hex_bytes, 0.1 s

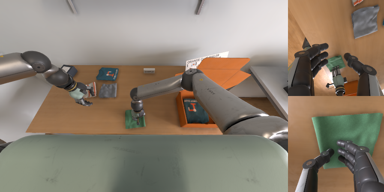R -43 764 242, -1 100 -1, -99 -1 -14, 7, tips 0 -13 145, 23 11 146, 0 12 147, -23 12 147. L -347 546 293, 9 99 8, 33 -11 94, 39, tips 0 29 145, 23 -27 147, 0 -27 147, -23 -27 147. Base. Head 0 60. Camera 1619, 0 87 49, 100 0 0

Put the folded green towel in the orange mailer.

8017FA802800800800E8F8007EB80180081080280081480080080E800800800800800800800B0B800800800800800800800800800800800800800800800800800
